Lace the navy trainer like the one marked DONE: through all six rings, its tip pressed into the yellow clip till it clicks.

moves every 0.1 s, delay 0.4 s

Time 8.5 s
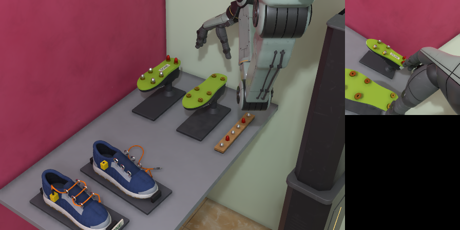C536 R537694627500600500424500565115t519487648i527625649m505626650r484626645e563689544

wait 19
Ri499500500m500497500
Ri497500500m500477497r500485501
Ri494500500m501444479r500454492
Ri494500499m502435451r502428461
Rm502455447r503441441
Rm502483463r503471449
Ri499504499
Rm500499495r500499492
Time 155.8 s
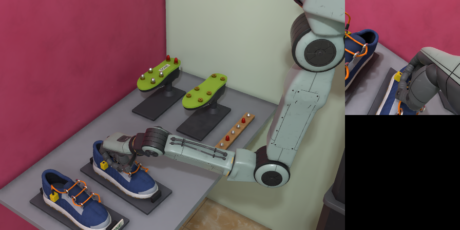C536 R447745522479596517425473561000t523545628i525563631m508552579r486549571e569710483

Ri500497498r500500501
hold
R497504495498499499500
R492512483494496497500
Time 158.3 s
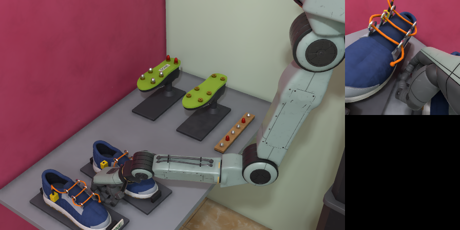C536 R441772506488599499417490554000t523545629i525564631m509553578r486550570e560708484

Rt500492500i499510500m500500507r500499506
Rt500494500m499500507r500499507
Rt500498500m499500506r500499506
hold
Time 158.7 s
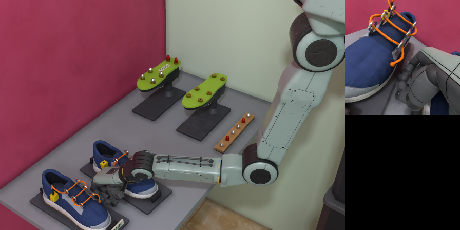C536 R441772506488599499417490554000t523543629i525565631m508553579r486551569e560708484

hold
Rm500500501r500500501
hold
hold
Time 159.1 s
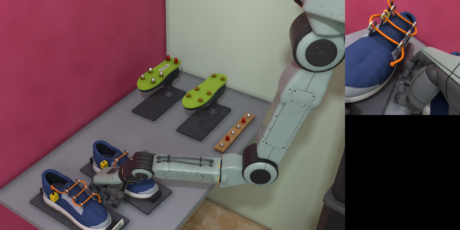C536 R441772506488599499417490554007t523537629i524575631m508552588r487549578e560708484

hold
hold
hold
hold
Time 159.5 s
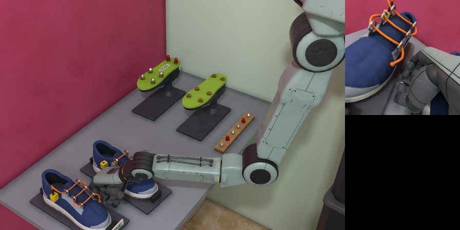C536 R441772506488599499417490554007t523538629i524575631m508552589r487549579e560708484

hold
hold
hold
hold
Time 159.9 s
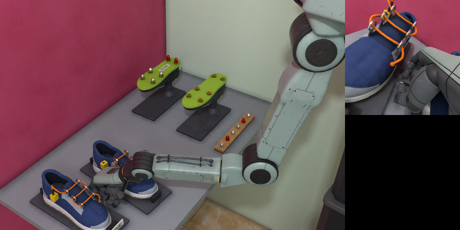C536 R441772506488599499417490554007t523538629i524575631m508552589r487549579e560708484

hold
hold
hold
hold
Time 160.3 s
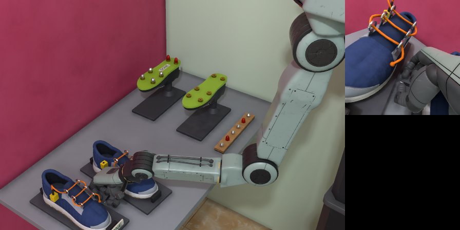C536 R441772506488599499417490554007t523538629i524575631m508552589r487549579e560708484

hold
hold
hold
hold
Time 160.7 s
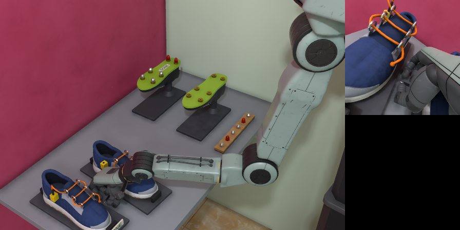C536 R441772506488599499417490554007t523538629i524575631m508552589r487549579e560708484

hold
hold
hold
hold
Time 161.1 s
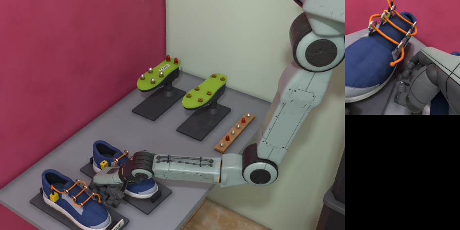C536 R441772506488599499417490554007t523538629i524575631m508552589r487549579e560708484

hold
hold
hold
hold
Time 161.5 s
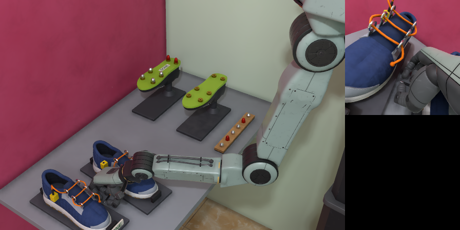C536 R441772506488599499417490554007t523538629i524575631m508552589r487549579e560708484

hold
hold
hold
hold
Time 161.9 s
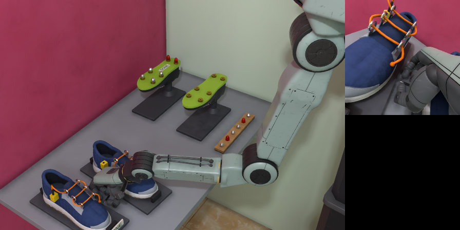C536 R441772506488599499417490554007t523538629i524575631m508552589r487549579e560708484

hold
hold
hold
hold
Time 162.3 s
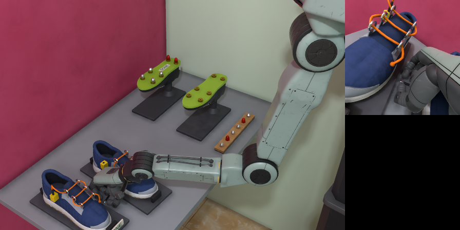C536 R441772506488599499417490554007t523538629i524575631m508552589r487549579e560708484

hold
hold
hold
hold
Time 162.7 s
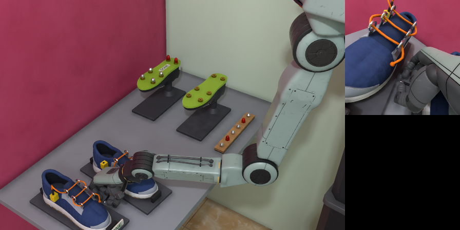C536 R441772506488599499417490554007t523538629i524575631m508552589r487549579e560708484

hold
hold
hold
hold
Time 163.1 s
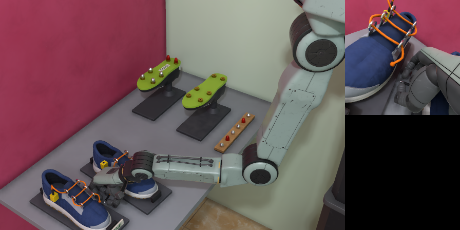C536 R441772506488599499417490554007t523538629i524575631m508552589r487549579e560708484

hold
hold
hold
hold
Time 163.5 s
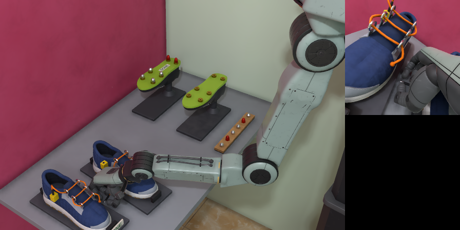C536 R441772506488599499417490554007t523538629i524575631m508552589r487549579e560708484

hold
hold
hold
hold
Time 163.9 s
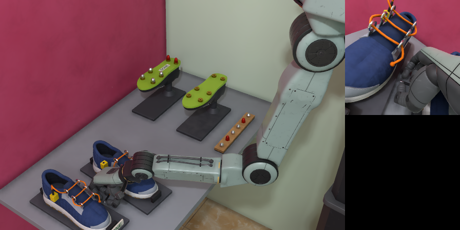C536 R441772506488599499417490554007t523538629i524575631m508552589r487549579e560708484

hold
hold
R500499502503497496500
R500499504507494492500
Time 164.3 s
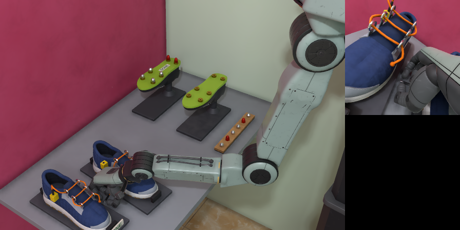C536 R441772506488599499417490554007t523538629i524575631m508552589r487549579e560708484

R500499505508493491500
R501500505508493490500
R502501506508493491500
R502502506507493492500
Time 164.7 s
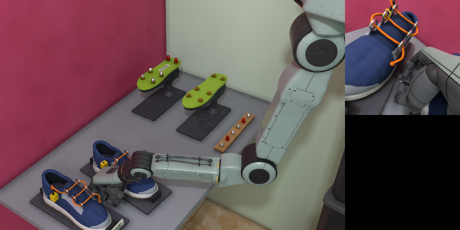C536 R441772507492600502415492551007t523538629i524575631m508552589r487549579e560708484

R501502504504496495500
hold
Ri499500500
hold
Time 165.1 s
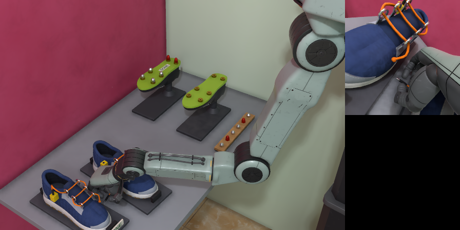C536 R442772510505599514409499541006t523538629i524575631m508552589r487549579e555707484

Rt500501500i500499501
R501501500t500505500i501496501
hold
Ri500495500
Rt500503500i500495500
Ri500495500
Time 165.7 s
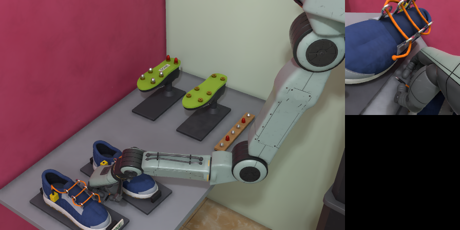C536 R442772511507598516408500539006t523538629i524574630m508552589r487549579e553706484

Rt500503500i501496501
Rt500504500i501496501
Rt500501500i500499501
Rt501507496i501494496m500500499r500500499
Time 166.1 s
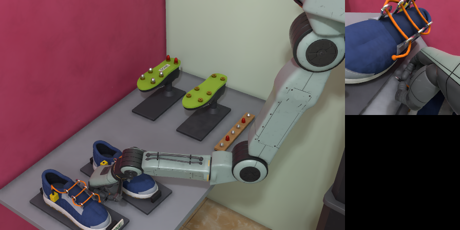C536 R442772511507598516408500539000t523544629i525567630m508552589r487549579e553706484

Rt502514491i502487491m500500496r500500496
Rt503520487i504482488
Rm500500496r500500496
Rt503520488i502481488m500500496r500500497
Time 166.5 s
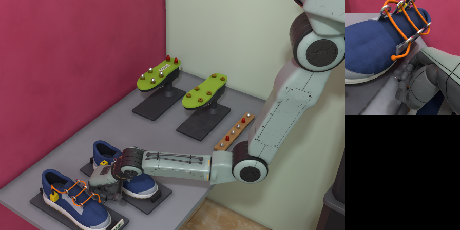C536 R442772511507598516408500539000t523545630i525565631m508552589r487549579e553706484

Rt503518490r500500497
Rm500500496r500501497
hold
Rm500500496r500501497
